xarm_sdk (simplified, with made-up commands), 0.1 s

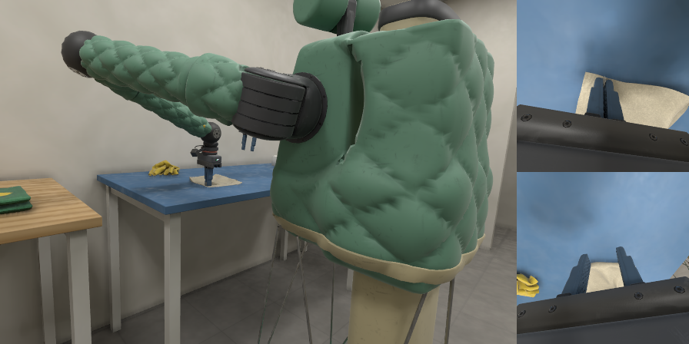R 739 -301 951, 0 17 -98, -94 -34 -6, 40. L 654 -11 815, 4 0 -100, 100 0 4, 2. Base. Camera -346 670 1040, 71 -69 -14, -69 -72 4
right.set_servo_cartesian([738.5, -301.1, 950.7, -176.6, 9.5, -69.4])
right.set_gripper_position(307)
left.set_servo_cartesian([653.8, -11.5, 814.8, 177.5, 0.2, 90.2])
left.set_gripper_position(17)
base.move(0.0, 0.0, 0.0)

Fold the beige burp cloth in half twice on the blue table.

right.set_servo_cartesian([738.5, -301.3, 950.7, -176.6, 9.5, -69.4])
left.set_servo_cartesian([652.2, -11.1, 814.5, 177.6, 0.2, 90.2])
left.set_gripper_position(16)
